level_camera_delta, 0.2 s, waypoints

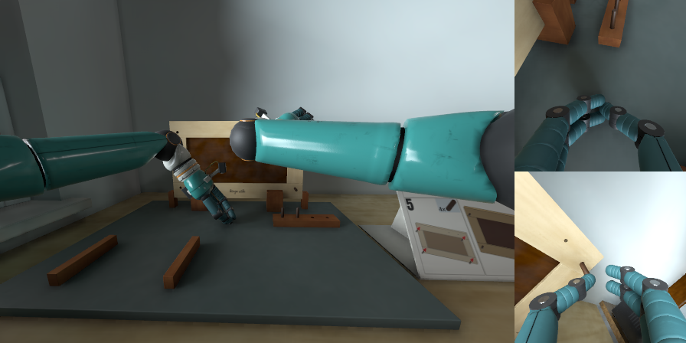R 122 -35 494, 57 -14 81, 44 -78 -45, 13, tips 0 -15 145, 12 15 147, -12 15 147. L -78 202 428, 57 81 10, 14 2 -99, 0, tips 0 8 144, 12 -2 146, -12 0 142. Base. Head 3 10. Camera 236, 0 18 98, 100 0 0

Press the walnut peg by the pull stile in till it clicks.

R500502507500500500502t500498500i500500499m500500500 L498515497498500501500t500499499i500500500m500496503 B500500500 E500500
